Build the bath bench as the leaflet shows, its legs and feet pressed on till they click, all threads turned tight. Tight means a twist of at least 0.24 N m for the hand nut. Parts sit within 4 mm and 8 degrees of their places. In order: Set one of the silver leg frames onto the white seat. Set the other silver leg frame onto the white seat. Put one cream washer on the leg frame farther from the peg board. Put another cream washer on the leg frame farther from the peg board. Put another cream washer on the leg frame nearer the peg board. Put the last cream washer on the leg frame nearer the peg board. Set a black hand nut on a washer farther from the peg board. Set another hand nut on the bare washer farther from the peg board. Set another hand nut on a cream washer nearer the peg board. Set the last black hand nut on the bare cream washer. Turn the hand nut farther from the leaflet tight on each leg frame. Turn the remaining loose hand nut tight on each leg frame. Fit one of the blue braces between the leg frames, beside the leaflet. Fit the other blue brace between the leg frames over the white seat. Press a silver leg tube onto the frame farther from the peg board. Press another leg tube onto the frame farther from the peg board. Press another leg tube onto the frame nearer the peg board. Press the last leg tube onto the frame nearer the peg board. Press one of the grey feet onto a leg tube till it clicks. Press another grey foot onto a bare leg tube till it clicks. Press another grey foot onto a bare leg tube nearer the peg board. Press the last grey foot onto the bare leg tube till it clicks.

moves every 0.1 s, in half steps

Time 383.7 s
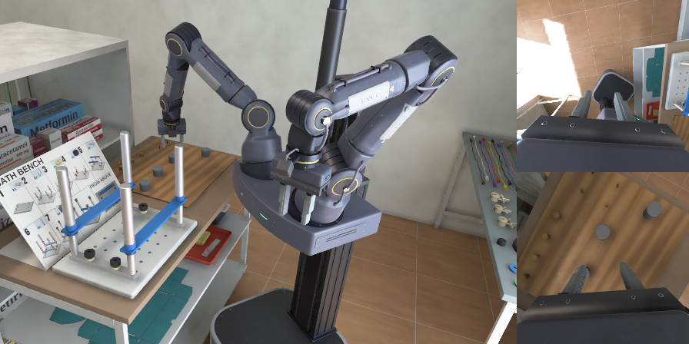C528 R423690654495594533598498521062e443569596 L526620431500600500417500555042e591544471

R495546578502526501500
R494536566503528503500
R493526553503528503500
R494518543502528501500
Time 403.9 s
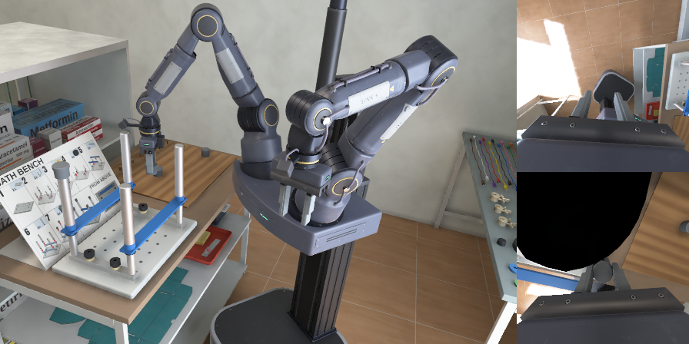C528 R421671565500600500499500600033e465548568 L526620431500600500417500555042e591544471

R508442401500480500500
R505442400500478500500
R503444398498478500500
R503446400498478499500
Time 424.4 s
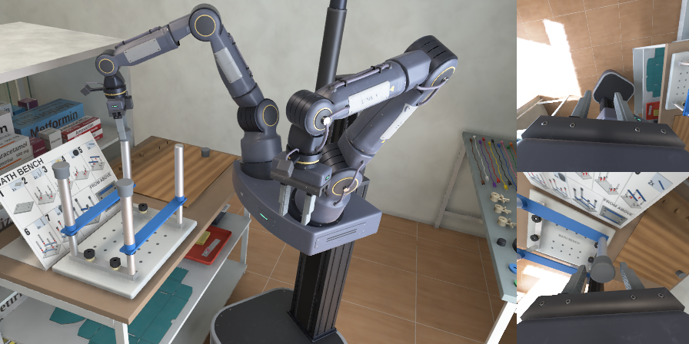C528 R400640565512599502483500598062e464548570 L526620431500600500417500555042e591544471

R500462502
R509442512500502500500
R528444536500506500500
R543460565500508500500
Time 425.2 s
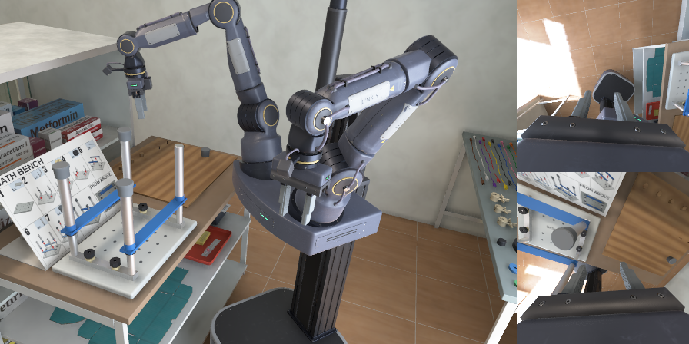C528 R412630587512599501489500599062e478542586 L526620431500600500417500555042e591544471

R547532602500506500500
R542538601500506500500
R540544601500506500500
R537548598500506500500
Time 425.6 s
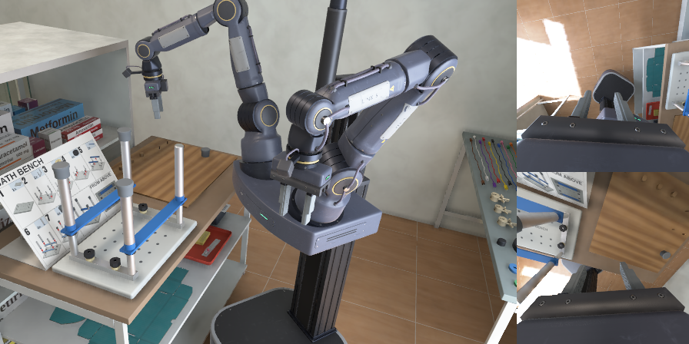C528 R421638608512599500494500600062e481542593 L526620431500600500417500555042e591544471

R537550596500506500500
R534552592502506500500
R534556592502506500500
R531558591500506500500
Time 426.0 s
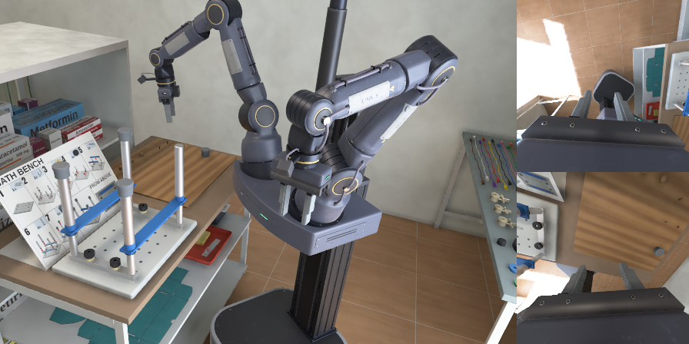C528 R428649627513599500498500600062e474545594 L526620431500600500417500555042e591544471

R531560591500506502500
R532562593502506501500
R531562591502506501500
R529564590500506500500
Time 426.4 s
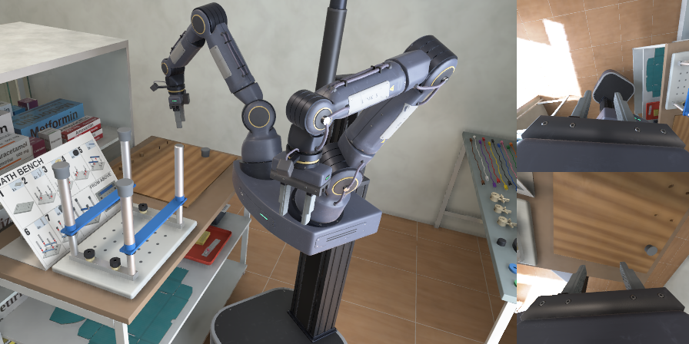C528 R434662646512599500502500600062e462552599 L526620431500600500417500555042e591544471

R531566591500508500500
R530564587500508500500
R535566588500508502500e463568557
R534564584500508502500e472568559
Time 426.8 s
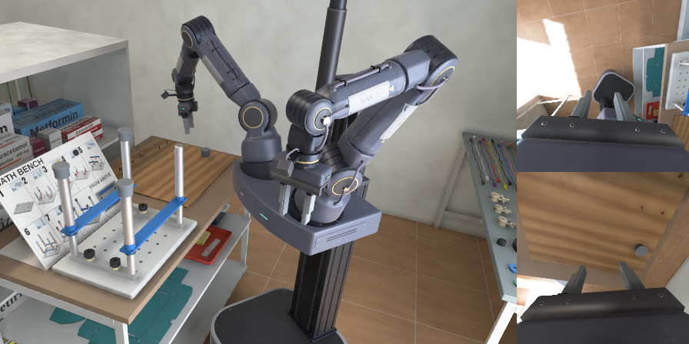C528 R441676665512599498508501600062e453566611 L526620431500600500417500555042e591544471

R534564586502510500500
R534562584502510500500
R537562581500508502500
R535556572500506502500
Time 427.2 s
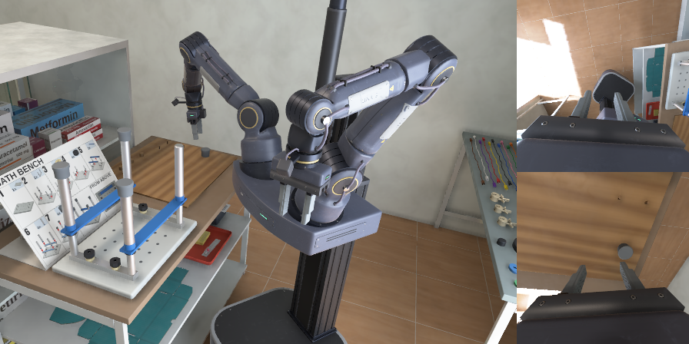C528 R448690682512599498514501599062e450581625 L526620431500600500417500555042e591544471

R530546560502504501500
R522536546502504500500
R518530537
R513524528
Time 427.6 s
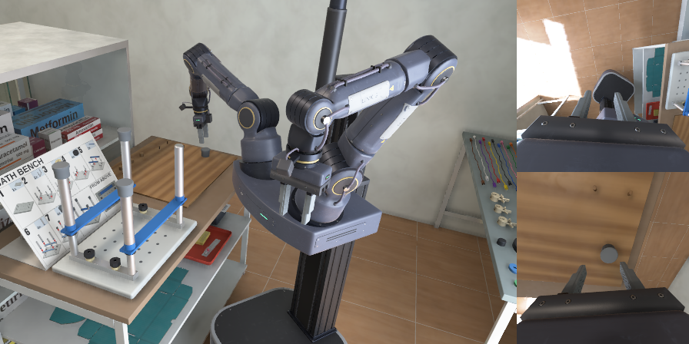C528 R453699693513599498517500599062e452592634 L526620431500600500417500555042e591544471

R512520522
R508514516
R504506507
hold
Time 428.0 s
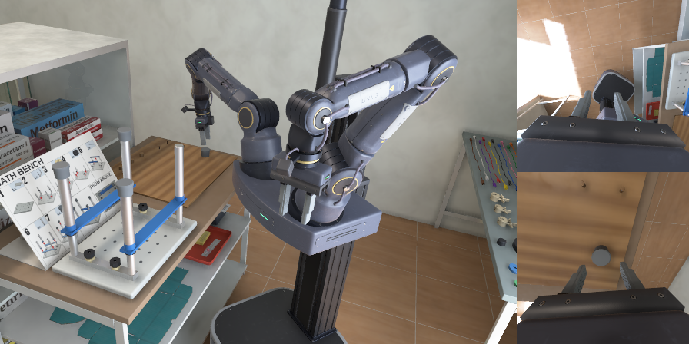C528 R454702697513599498517500599062e453596637 L526620431500600500417500555042e591544471

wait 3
R501498498
hold
R501496498
hold
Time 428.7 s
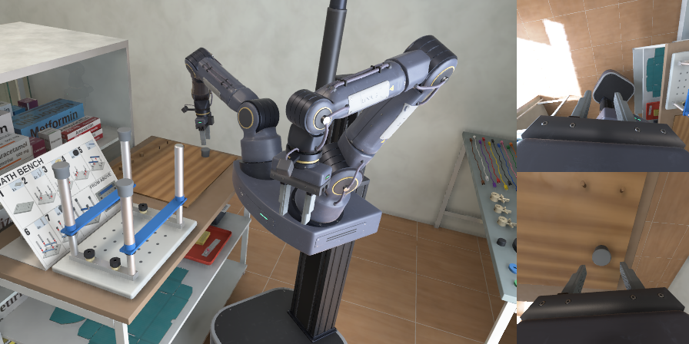C528 R454702697512599498517500599062e453595636 L526620431500600500417500555042e591544471

hold
R500520498
R499538496
R499548496
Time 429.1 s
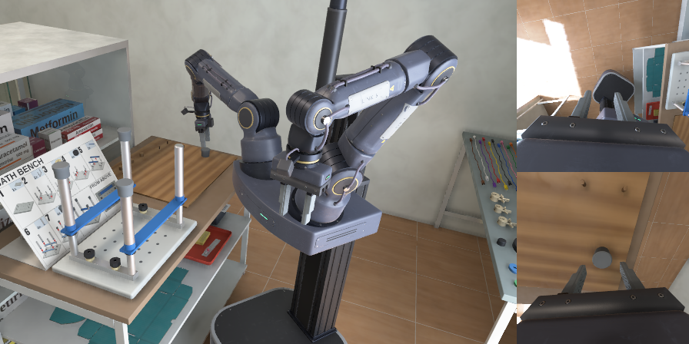C528 R454706696513599498517500599062e453598637 L526620431500600500417500555042e591544471

R500542498
R501540498
R501536498
R502522500
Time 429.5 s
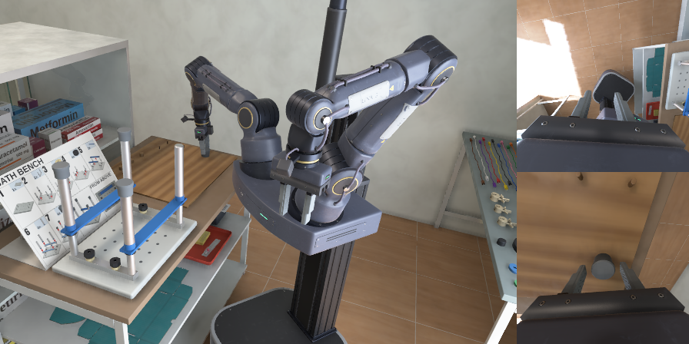C528 R454715696513599498517500599062e452605639 L526620431500600500417500555042e591544471

R500508500
hold
hold
R502496500500500502468
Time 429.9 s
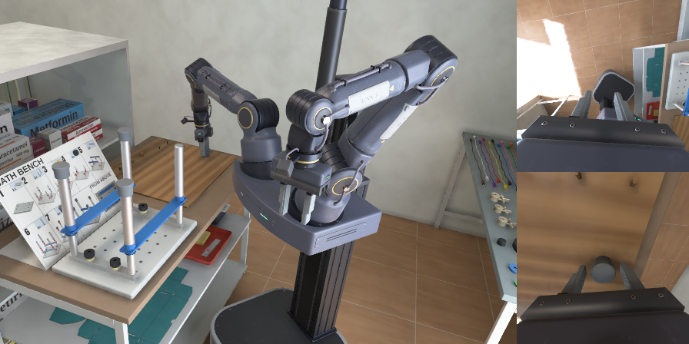C528 R454716696512599498517500599062e452606639 L526620431500600500417500555042e591544471

hold
hold
hold
hold
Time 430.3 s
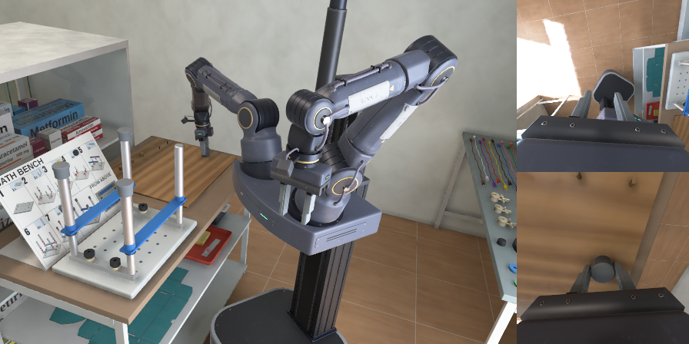C528 R454716696512599498517500599042e453605639 L526620431500600500417500555042e591544471

hold
R501496498
R501478498
R500458494
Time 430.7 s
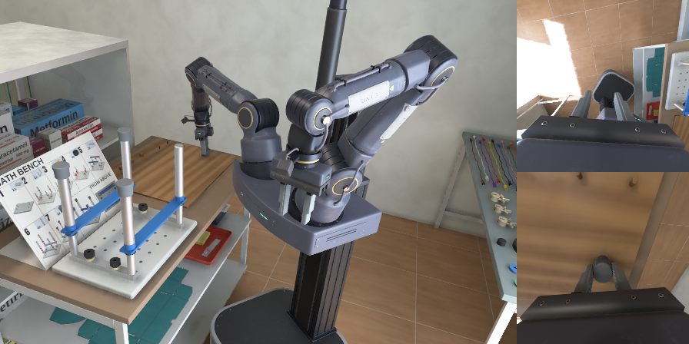C528 R454714696512599498517500599034e453604639 L526620431500600500417500555042e591544471

R498444469500498500495
R498442436e482426453
R494440413500496500500
R494440403500494498500
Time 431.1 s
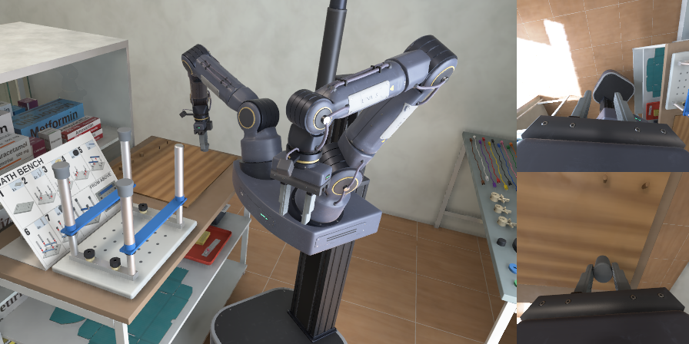C528 R453703685512599499515500599033e450589630 L526620431500600500417500555042e591544471

R493440399500494498500
R495440398500494500500
R494440403498494500500
R491440401498492500500
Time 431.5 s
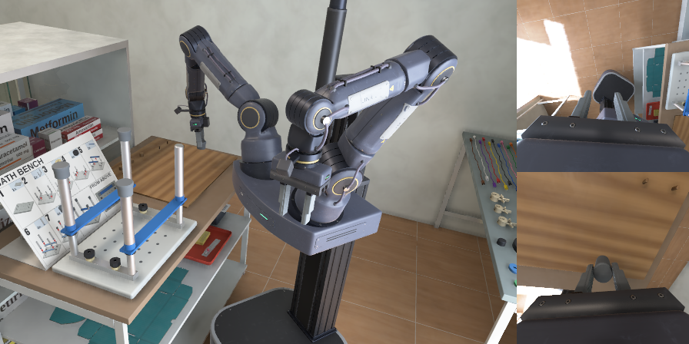C528 R451691665512599499511500599033e451571617 L526620431500600500417500555042e591544471

R491440399500492498500
R491442399500492498500
R491442401500492500500
R492442403498490500500
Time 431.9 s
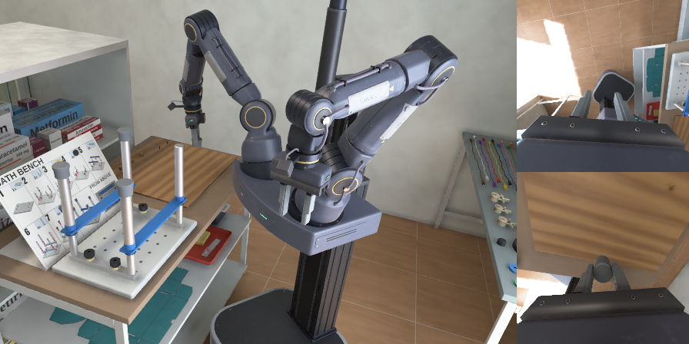C528 R449679644512599500505499600033e459556602 L526620431500600500417500555042e591544471

R491440401498488499500
R491440399500486498500e569446447
R489442402500486500500
R489440400498486500500
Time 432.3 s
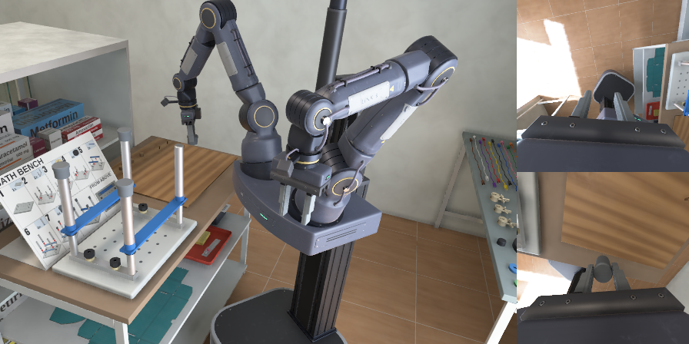C528 R447666623512599501496500600033e474545592 L526620431500600500417500555042e591544471

R491440401498484500500
R495442398500482500500
R497442398500480498500
R498442402500480500500
